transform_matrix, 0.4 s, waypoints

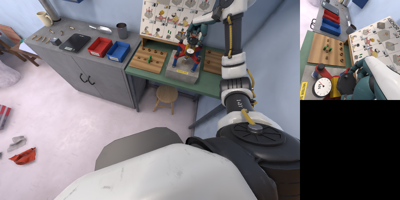R 533 -414 1040, 0 0 -100, 91 41 0, 31, tips 12 14 124, 18 76 126, 6 43 66, -10 40 60, -21 40 54. Base. Camera 88 -26 1384, 44 -15 -89, -30 -95 2
matrix: -0.408 0.913 0.001 0.533 0.913 0.408 0.000 -0.414 -0.001 0.001 -1.000 1.040; gripper: 0.031; thumb: 0.012 0.014 0.124; index: 0.018 0.076 0.126; middle: 0.006 0.043 0.066; ring: -0.010 0.040 0.060; little: -0.021 0.040 0.054
base: 0.000 0.000 0.000

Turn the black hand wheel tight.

matrix: -0.139 0.990 0.003 0.533 0.990 0.139 0.004 -0.415 0.004 0.003 -1.000 1.040; gripper: 0.016; thumb: 0.021 0.051 0.114; index: 0.020 0.040 0.113; middle: 0.006 0.044 0.064; ring: -0.010 0.042 0.056; little: -0.022 0.042 0.051
